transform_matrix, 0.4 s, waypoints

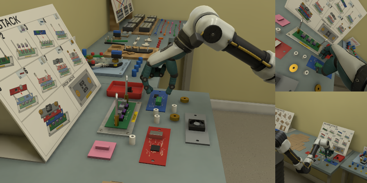R 546 -375 56, 0 0 -100, 99 -16 0, 38, tips 15 20 125, 23 75 126, 6 71 126, -10 40 66, -22 39 59. Base. Camera 613 376 372, -1 -92 -40, -100 -1 3
matrix: 0.160 0.987 0.000 0.546 0.987 -0.160 0.001 -0.375 0.001 0.000 -1.000 0.056; gripper: 0.038; thumb: 0.015 0.020 0.125; index: 0.023 0.075 0.126; middle: 0.006 0.071 0.126; ring: -0.010 0.040 0.066; little: -0.022 0.039 0.059
base: 0.000 0.000 0.000

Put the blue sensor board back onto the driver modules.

matrix: 0.154 0.988 0.002 0.544 0.988 -0.154 0.002 -0.399 0.002 0.002 -1.000 0.042; gripper: 0.027; thumb: 0.015 0.026 0.124; index: 0.023 0.069 0.125; middle: 0.006 0.068 0.125; ring: -0.010 0.040 0.065; little: -0.021 0.039 0.059
base: 0.000 0.001 0.000
